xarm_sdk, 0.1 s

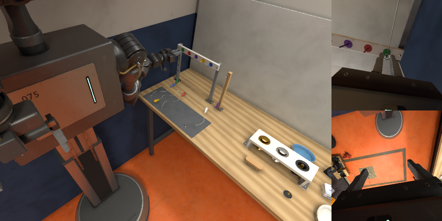R 292 -120 558, 0 0 -100, 0 100 0, 110. L -183 816 289, 6 100 -4, -100 6 0, 19. Base. Camera 585 -63 883, -49 50 -71, 69 72 3
right.set_servo_cartesian([292.4, -120.3, 557.9, 179.8, 0.0, 180.0])
right.set_gripper_position(850)
left.set_servo_cartesian([-182.6, 816.0, 289.1, 178.6, 87.9, -94.6])
left.set_gripper_position(144)
base.move(0.0, 0.0, 0.0)

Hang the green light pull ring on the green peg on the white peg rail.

right.set_servo_cartesian([292.3, -120.5, 557.9, 179.8, 0.0, 180.0])
left.set_servo_cartesian([-181.7, 829.7, 289.0, 178.7, 87.8, -94.6])
left.set_gripper_position(122)
